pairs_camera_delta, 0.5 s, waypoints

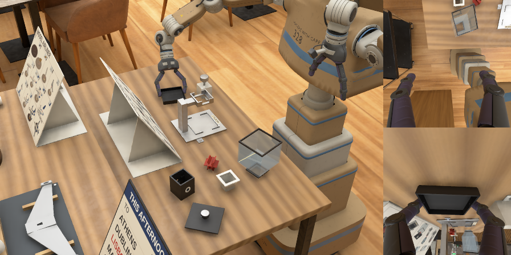R -87 -157 2041, 13 99 9, 98 -15 16, 93, tips 0 -55 146, 0 55 147. L 412 -134 1414, 1 78 63, -44 -56 70, 126, tips 0 75 146, 0 -74 147. Base. Camera 1171, -1 -78 -63

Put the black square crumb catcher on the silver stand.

R: position x=+4 y=-21 z=-21 rotation rx=+1.7 ry=+3.9 rz=+2.8 grip=-15 thumb thumb_x=+0 thumb_y=+25 thumb_z=-2 index index_x=+0 index_y=-36 index_z=-4 | L: position x=+0 y=+0 z=+0 | base forward=+0 left=+0 turn_left=+0.0
